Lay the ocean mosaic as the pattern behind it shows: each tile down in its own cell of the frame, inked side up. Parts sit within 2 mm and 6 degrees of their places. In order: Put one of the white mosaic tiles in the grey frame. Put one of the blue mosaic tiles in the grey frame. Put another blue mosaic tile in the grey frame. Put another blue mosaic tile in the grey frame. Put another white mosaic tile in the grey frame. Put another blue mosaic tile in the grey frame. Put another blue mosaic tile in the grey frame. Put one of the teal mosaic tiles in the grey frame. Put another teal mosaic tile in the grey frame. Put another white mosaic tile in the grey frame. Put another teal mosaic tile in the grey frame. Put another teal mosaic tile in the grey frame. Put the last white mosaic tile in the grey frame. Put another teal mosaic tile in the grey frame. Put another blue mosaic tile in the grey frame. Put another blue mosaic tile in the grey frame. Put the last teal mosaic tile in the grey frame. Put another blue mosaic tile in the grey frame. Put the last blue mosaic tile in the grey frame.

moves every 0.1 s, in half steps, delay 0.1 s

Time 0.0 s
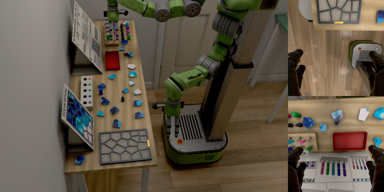C548 R462773624500600500512500401126t518426647i518574647m482574647r482426647e534738628 L539773455500600500488500599126t518574647i518426647m482426647r482574647e584738511

R502498501 L502498501
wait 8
R506500500 L499500502500502500500t500499500i500501500m500501500r500499500
R521504493t500506500i500494500m500494500r500506500 L487502512500510500500t500494500i500506500m500506500r500494500
R541512483t500512500i500489500m500489500r500511500 L473506524500520500500t500488500i500512500m500512500r500488500
R562518478t500511500i500489500m500489500r500511500 L456510538500532500500t500489500i500512500m500511500r500489500
R579522477t500509499i500490499m500490499r500510499 L443514550500544500500t500491500i500511500m500511500r500489500
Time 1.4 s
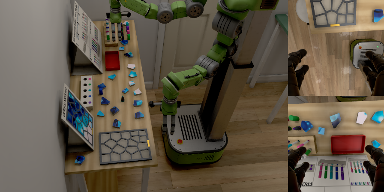C548 R469776621500600500512500401110t518437647i518563647m482563647r482437647e541741627 L533775459501600500502500600109t518563647i518437647m482437647r482563647e582739512

R591524478t500506500i500489500m500489500r500511500 L431516561501552502500t500494500i500511500m500511500r500489500
R601526482t500505500i500489500m500489500r500511500 L425520569501558502500t500495500i500511500m500511500r500489500
R605528489t500505500i500488500m500488500r500512500 L425524577501562502500t500495500i500511500m500511500r500489500e476502521
R606526493t500507500i500489500m500489500r500511500 L428524583501562502500t500493500i500511497m500511497r500489497
R605526500t500508500i500489500m500489500r500511500 L436526587501562502500t500492500i500511492m500511493r500489493
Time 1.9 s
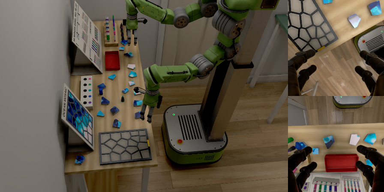C548 R495782617499600500512500401083t518447647i518546647m482546647r482454647e567748627 L514781477501600500552500585083t518553647i518454646m482454646r482546646e576741517

R606526501t500508500i500488500m500488500r500512500 L441528590501562502500t500492500i500512487m500512487r500488487
R605524506t500509500i500489500m500489500r500511500 L450530594501562502500t500491496i500506491m500508489r500492489
R606522510t500509500i500495500m500495500r500505500 L462532599501562502500t500491492i500504493
R607522514t500509500i500496500m500496500r500504500 L475532604501562502500t500491490i500503496m500502496r500498496
R607522515i500499500m500499500r500501500 L488532606501562502500i500502496e515512533
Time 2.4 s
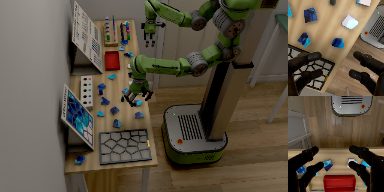C548 R522788619499600500512500401057t518461647i518534647m482534647r482466647e594754631 L502789503501600499590500543055t518538639i518467633m482467633r482533633e573745524

R606522518t500506499i500488498m500488498r500512498 L507534606502562501500t500497495i500501498m500501498r500499498
R604520520t500502500i500499500m500499500r500501500 L521534604502562501500t500497495
R591516518t500503500i500497500m500497500r500503500 L536534598502562501500t500497496i500501500m500501500
R574514516i500504501m500504501r500496501 L547534595502560499500t500498501i500505499m500505499r500495499
R552512511t500502500 L559530590502560499500t500501501i500499500m500500499r500501500
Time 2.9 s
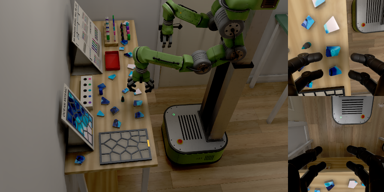C548 R546792623499600500512500401047t518467647i518530647m482530647r482470647e618755636 L508799530500600500599500488047t518533633i518469630m482469631r482531631e583749532

R537508507 L565528584500562500500t500499498i500499500m500499500r500501500
R520504505 L574528578502562499500
L579528574502562499500i500499500
R502500499 L582526570502560499500
L583522565502560499500
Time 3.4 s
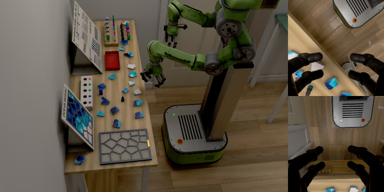C548 R551793624500600500512500401048t518468647i518531647m482531647r482469647e623755636 L527806550499600499577500436047t518532631i518468630m482469631r482532630e602752532

L576520555501552498500
L565516543501542498500
L547512529502530499500
L530508519502520499500
L515504511501510498500
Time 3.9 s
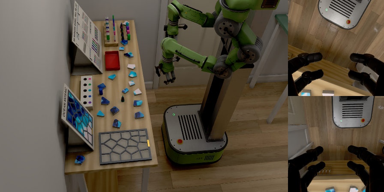C548 R551793624500600500512500401048t518468647i518531647m482531647r482469647e623755636 L542810561499600500550500413047t518532631i518468630m482468631r482532630e612752528

hold
L500500500500500500500
hold
hold
B501500500
B507502500
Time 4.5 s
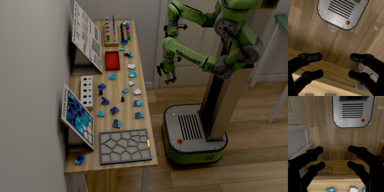C548 R551793624500600500512500401048t518468647i518531647m482531647r482469647e623755636 L543810561500600500549500413047t518532631i518468630m482468631r482532630e612752527

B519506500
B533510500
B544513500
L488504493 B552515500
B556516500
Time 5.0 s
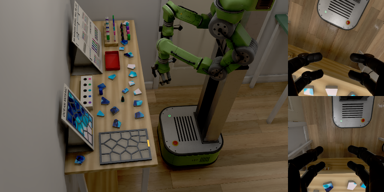C548 R538793618500600500512500401048t518468647i518531647m482531647r482469647e605755629 L529810555500600500549500413047t518532631i518468630m482468631r482532630e594752520

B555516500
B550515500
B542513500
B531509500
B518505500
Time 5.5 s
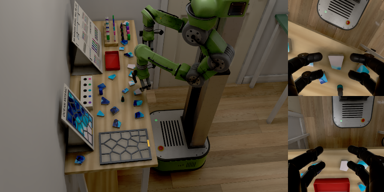C548 R511793607500600500512500401048t518468647i518531647m482531647r482469647e583755619 L503810544500600500549500413047t518532631i518468630m482468631r482532630e571752510

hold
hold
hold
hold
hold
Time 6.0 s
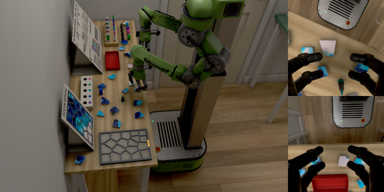C548 R510793607500600500512500401048t518468647i518532647m482532647r482469647e581755618 L501809544500600500549500413047t518532631i518468630m482468631r482532630e570752510

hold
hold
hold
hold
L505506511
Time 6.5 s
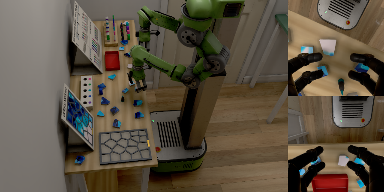C548 R509793606500600500512500401048t518468647i518532647m482532647r482469647e581755618 L500810543500600500549500413047t518532631i518468630m482468631r482532630e570752509

L507514521500498500500
L507518525
L506520523500498500500
L506530521
L506540517
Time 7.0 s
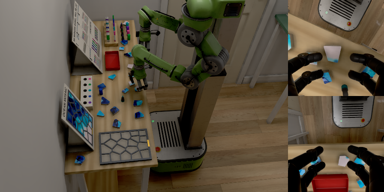C548 R509793606500600500512500401048t518468647i518532647m482532647r482469647e581755618 L502814549500600499550500413047t518532631i518468630m482468631r482532630e568754509

L503540510502498499500
L501532502
L502522499
L502514499
hold
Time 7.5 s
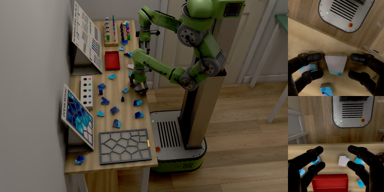C548 R509793606500600500512500401048t518468647i518532647m482532647r482469647e581755618 L502822550500600500551500414047t518532631i518468630m482469630r482532630e568757509

Lm500498501
hold
Lt500498499i500503500m500501501r500497500
Lt500496500i500505500m500504501r500495500
hold
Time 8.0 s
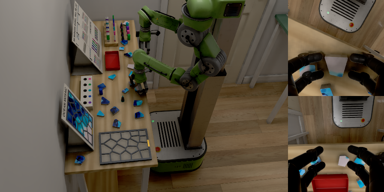C548 R509793606500600500512500401048t518468647i518532647m482532647r482469647e581755618 L503823550500600501551501414043t518530630i518470630m482471630r482530630e568757509

Lt500494500i500505500m500504501r500495500
Li500505500m500504501r500495500
Lt500501500i500500501m500504501r500495500
Li500499500m500504501r500495500
Lm500505500r500495500
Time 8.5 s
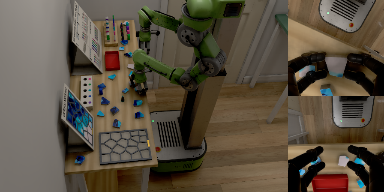C548 R509793606500600500512500401048t518468647i518532647m482532647r482469647e581755618 L503823550500600500551500414039t518528631i518473631m482477630r482522630e568757509

Lm500505500r500495500
Lm500505500r500501500
Lt500496499i500503499m500502499r500498499
Lt500494498i500507497m500505497r500494497
Lt500492497i500510496m500508495r500490495
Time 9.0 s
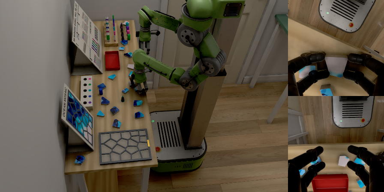C548 R509793606500600500512500401048t518468647i518532647m482532647r482469647e581755618 L503823550500600500551500414037t518526630i518473630m482480630r482521630e568757509

L499502498i500510497m500509496r500490496
Lt500494498
L499502498498500501500
hold
hold
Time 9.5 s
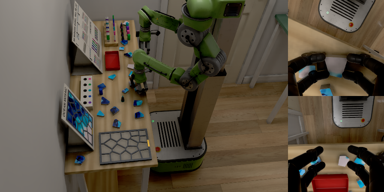C548 R509793606500600500512500401048t518468647i518532647m482532647r482469647e581755618 L502823550500600500551500414036t518526630i518474630m482480630r482520630e568757509

L499500498
L499496498
L500488500
L498474501
L493452496500502500500
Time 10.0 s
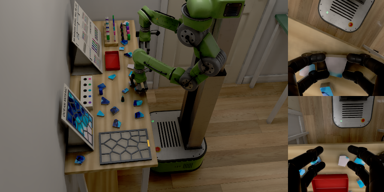C548 R509793606500600500512500401048t518468647i518532647m482532647r482469647e581755618 L502820550500600500551500414036t518526630i518474630m482480630r482520630e568756509

L482436486
L460432467500504500500
L439438450499504498500
L425454435499504498500
L421468427500504500500
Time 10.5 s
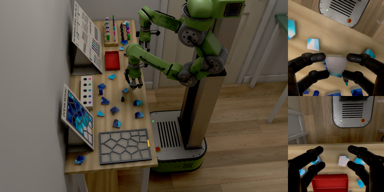C548 R509793606500600500512500401048t518468647i518532647m482532647r482469647e581755618 L491805540500600500548500412036t518526630i518474630m482480630r482520630e562751514

L421482419498506501500e448484514
L426490414498506501500e444486508
L431496408498504501500e447490501
L438500405498504501500e447492495
L449500400498504501500e451492488
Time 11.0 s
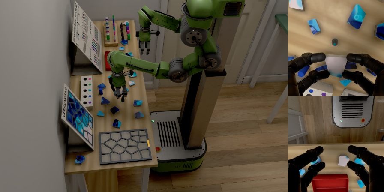C548 R509793606500600500512500401048t518468647i518532647m482532647r482469647e581755618 L472802518501600501544500410035t518526630i518474630m482480630r482520630e548748515

L458498395499504502500e458492482
Re500502500 L472498392499506502500e465492478
L483498389e473494476
Re500504500 L499500386496504501500e483492473
L514500389498504501500
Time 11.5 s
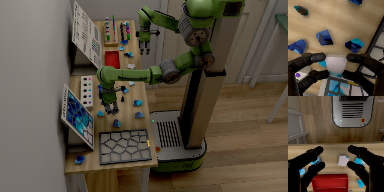C548 R509793606500600500512500401048t518468647i518532647m482532647r482469647e581755618 L465802489501600501540500408035t518526630i518474630m482480630r482520630e539746509

L530498391498506501500
L543498396
L553498402498504501500
L562500405498504501500
L569500410498506501500
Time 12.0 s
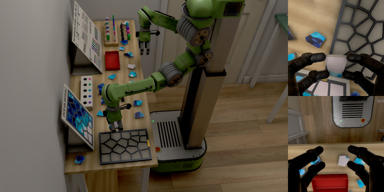C548 R509793606500600500512500401048t518468647i518532647m482532647r482469647e581755618 L476802462500600501536501407035t518526630i518474630m482480630r482520630e541745503

L575500414
L578504420498504499500
L580508426498504499500
L573510438498504499500
L560514453498504499500
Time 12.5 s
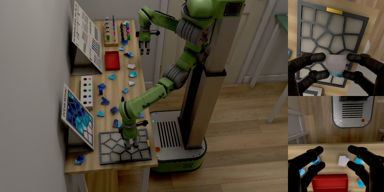C548 R509793606500600500512500401048t518468647i518532647m482532647r482469647e581755618 L496804441499600500532500405035t518526630i518474630m482480630r482520630e546745500

L540516471
L524516481
L510510491
L504504499
hold
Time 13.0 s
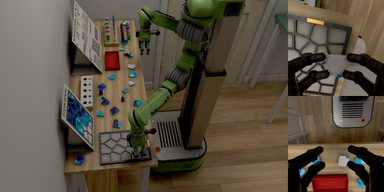C548 R509793606500600500512500401048t518468647i518532647m482532647r482469647e581755618 L502807436500600500531500405035t518526630i518474630m482480630r482520630e548746499

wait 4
L501498502
hold
hold
Re500502500 L502512501500498500500e499496498
L504530501502496499500t500493497m500509497
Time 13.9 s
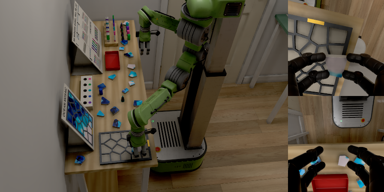C548 R509793606500600500512500401048t518468647i518532647m482532647r482469647e581755618 L502808436500600500531499405035t518526630i518474630m482480630r482520630e548746499

L504542501
L502544499501496502500
L500540500
L501530502498500501500
L502520501
